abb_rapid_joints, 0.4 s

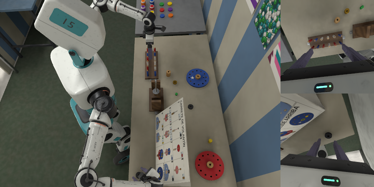R joints 90 135 -116 101 -76 88 37, 27 -511 52, -13 48 -87, -96 -27 0, 56. L joints 107 23 -109 84 107 -80 23, 510 106 187, -1 0 -100, -56 -83 0, 128. Torso joints 370. Base. Camera 43 -692 1226, 19 46 -87, 85 -52 -8
T_ROB_R: MoveAbsJ [90.1,134.8,-115.7,101.2,-75.9,88.2,37.1], vmax, fine, tool0;
T_ROB_R: g_MoveTo 56.0;
T_ROB_L: MoveAbsJ [106.6,22.7,-108.8,83.6,107.0,-80.1,22.7], vmax, fine, tool0;
T_ROB_L: g_MoveTo 128.0;
Set_torso [370.2];
Set_base [0.0,0.0,0.0];

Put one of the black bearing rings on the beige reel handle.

T_ROB_R: MoveAbsJ [90.4,134.7,-117.4,100.9,-76.3,87.0,36.5], vmax, fine, tool0;
